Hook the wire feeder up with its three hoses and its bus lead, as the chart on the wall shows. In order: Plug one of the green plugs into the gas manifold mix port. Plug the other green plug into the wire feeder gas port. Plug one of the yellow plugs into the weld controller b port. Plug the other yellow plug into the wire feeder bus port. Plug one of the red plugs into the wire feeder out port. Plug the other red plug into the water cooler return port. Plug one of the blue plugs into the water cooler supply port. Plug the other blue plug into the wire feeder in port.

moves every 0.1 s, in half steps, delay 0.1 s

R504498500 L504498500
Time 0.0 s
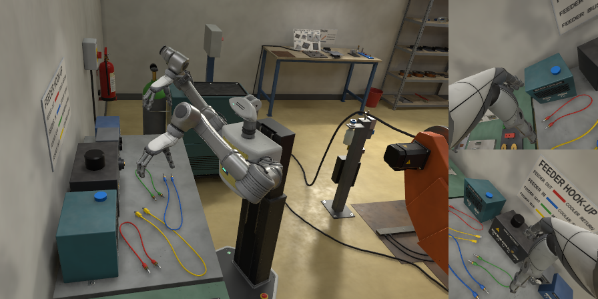C529 R437673658500600500416500446104t509490633i525612635m507613635r489613631e454666746 L455682533500600500584500554104t509510633i525388635m506387635r489387631e543665497

R504494500 L504494500
R504482500e498484498 L504482500e498486500
R504468500e498466500 L504468500e498470500
R504454500e498454498 L504452500e498456500
R504442500e498450494 L504444500e496452502
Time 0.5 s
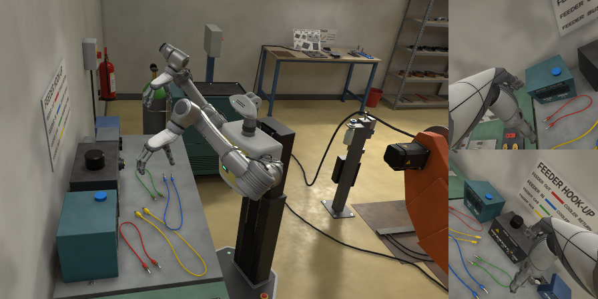C529 R437668658500600500416500446104t509490633i525612635m507613635r489613631e454663746 L455677533500600500584500554104t509510633i525388635m506387635r489387631e543662497

R504446500e498452494 L504446500e496456502
R504454500e498456496 L502454500e496458500
R502456500e498456498 L502456500e498458500
R502454500e498454498 L502456500e498458500
R504454500e498454498 L504456500e498458500
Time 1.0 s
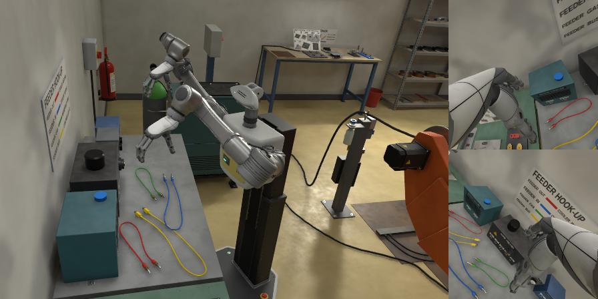C529 R437655658500600500416500446104t509490633i525612635m507613635r489613631e454649745 L455663533500600500584500554104t509510633i525388635m506387635r489387631e543648497

R504456500e498456498 L504454500e498458500
R504456500e498456498 L504454500e498458500
R504460500e500456500 L504460500e498462498
R504470500e500462504 L504472500e500468496
R504484498 L504486500
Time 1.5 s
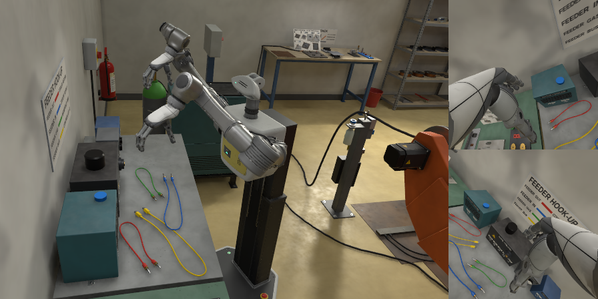C529 R437645658500600500416500446104t509490633i525612635m507613635r489613631e454640746 L455654533500600500584500554104t509510633i525388635m506387635r489387631e543639497

hold
hold
hold
hold
hold
B496506495
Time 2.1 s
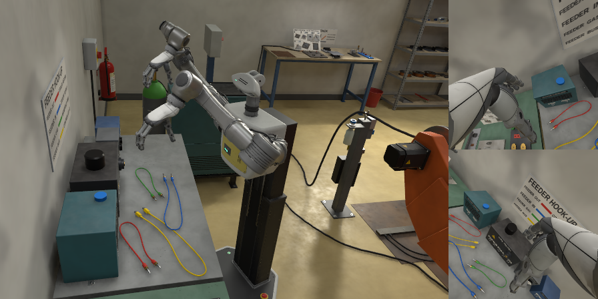C529 R437644658500600500416500446104t509490633i525612635m507613635r489613631e454637746 L455653533500600500584500554104t509510633i525388635m506387635r489387631e543637497

B489516486
B482528475
B476538466
B470546458
B466552453
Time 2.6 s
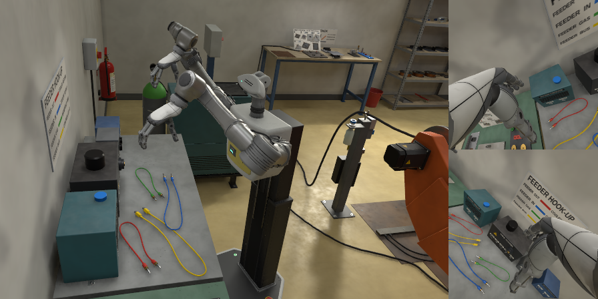C529 R448645661501600500412500452104t509490633i525612635m507613635r489613631e472637747 L458653535500600500587500548104t509510633i525388635m506387635r489387631e546637493

B465556450
B465556450
B467553453
B470547458
B475539465
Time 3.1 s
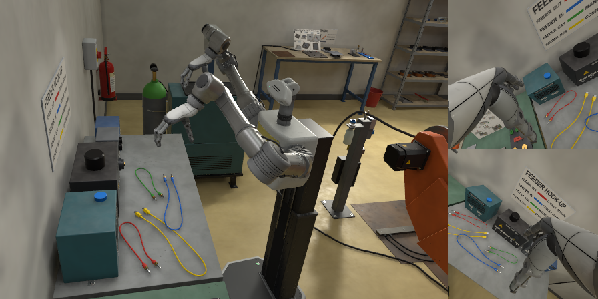C529 R483644663500600500406500467104t509490633i525612635m507613635r489613631e520637745 L472653538500600500594500533104t509510633i525388635m506387635r489387631e549637483

B481529474
B489518484
hold
hold
hold
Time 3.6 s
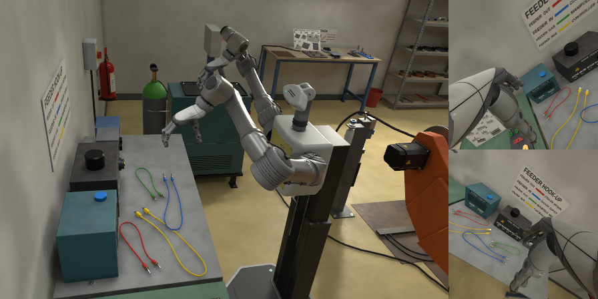C529 R500644661500600500403500475104t509490633i525612635m507613635r489613631e542637741 L478653538500600500597500525104t509510633i525388635m506387635r489387631e550637477

hold
hold
hold
hold
hold
